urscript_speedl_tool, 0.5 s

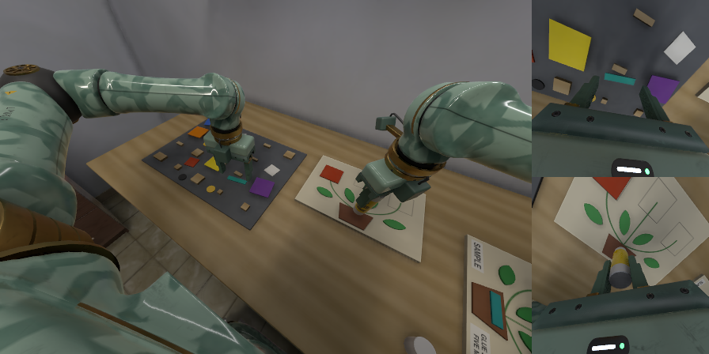R 223 320 219, 2 99 14, 95 -6 32, 29. L -85 369 342, 1 100 0, 93 -1 -36, 72. Base. Head 32 49. Camera 413, 0 75 66, 100 0 0

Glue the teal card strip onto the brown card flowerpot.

speedl(in_tool([0.002, -0.002, 0.002, 0.00, -0.01, 0.00]), a=5) # right
rq_move(211) # right
speedl(in_tool([0.000, -0.004, 0.002, 0.00, 0.00, -0.01]), a=5) # left
rq_move(88) # left
set_base([0.000, 0.000, 0.000])
set_head([0.00, 0.00])
